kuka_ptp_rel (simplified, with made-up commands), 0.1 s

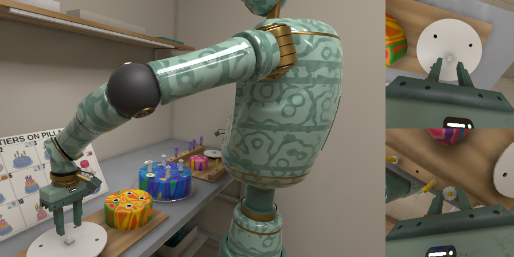R joints -7 87 -59 117 39 -33 42, 165 -418 860, 12 8 -99, 49 -87 -1, 33. L joints 72 45 -106 67 105 -67 28, 487 365 895, 0 0 -100, 27 96 0, 36. Torso joints 473. Base. Camera 55 821 1292, 24 -95 -21, -97 -26 6

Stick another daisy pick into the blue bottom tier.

R: PTP_REL {A1 0.00, A2 0.53, A3 0.04, A4 0.54, A5 0.07, A6 -0.04, A7 0.24}
R: GRIP(27.5)
